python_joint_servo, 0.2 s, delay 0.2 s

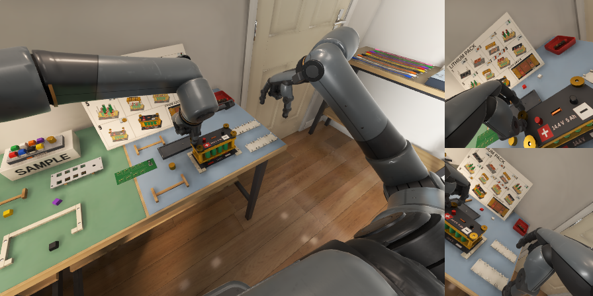R joints 9 61 17 124 65 -90 17, 515 -383 177, 1 1 -100, 99 16 1, 53, tips 17 -1 124, 28 93 126, 6 44 75, -13 40 67. L joints 110 24 -97 79 -103 73 -85, 559 -110 100, 1 0 -100, -97 -23 -1, 5, tips 15 -31 123, 25 -60 125, 6 -44 66, -13 -41 58. Torso joints 551. Base. Camera 124 -32 504, 63 -27 -73, -40 -92 0
right.servo_j([0.152, 1.059, 0.289, 2.165, 1.126, -1.577, 0.301])
right.gripper.move(0.053)
right.move_thumb(0.017, -0.001, 0.124)
right.move_index(0.028, 0.093, 0.126)
right.move_middle(0.006, 0.044, 0.075)
right.move_ring(-0.013, 0.040, 0.067)
left.servo_j([1.924, 0.418, -1.685, 1.377, -1.794, 1.278, -1.487])
left.gripper.move(0.005)
left.move_thumb(0.015, -0.031, 0.123)
left.move_index(0.025, -0.060, 0.125)
left.move_middle(0.006, -0.044, 0.066)
left.move_ring(-0.013, -0.041, 0.058)
torso.move(0.551)
base.move(0.000, 0.000, 0.000)

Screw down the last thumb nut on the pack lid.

right.servo_j([0.153, 1.060, 0.288, 2.165, 1.126, -1.577, 0.301])
right.move_index(0.028, 0.092, 0.125)
left.servo_j([1.900, 0.496, -1.676, 1.450, -1.825, 1.143, -1.668])
left.gripper.move(0.000)
left.move_thumb(0.021, -0.053, 0.115)
left.move_index(0.023, -0.037, 0.115)
left.move_middle(0.006, -0.045, 0.063)
left.move_ring(-0.013, -0.042, 0.056)
